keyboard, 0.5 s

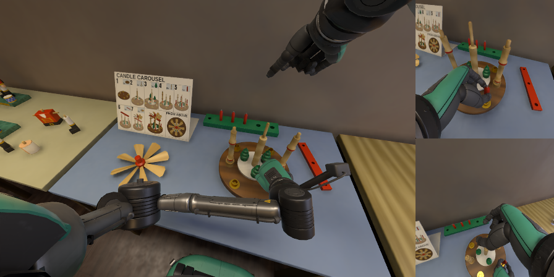R 156 144 348, -37 83 42, 77 2 64, 22, tips 15 21 124, 15 72 126, 6 44 75, -10 41 66, -22 39 60. L 217 423 240, 55 79 26, 42 1 -91, 3, tips 15 -34 124, 16 -58 125, 7 -45 63, -10 -43 56, -22 -42 51. Base. Head 15 41. Camera 539, -2 72 69, 100 3 0

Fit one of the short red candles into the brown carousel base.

R> x1 L> a1 f5 x3
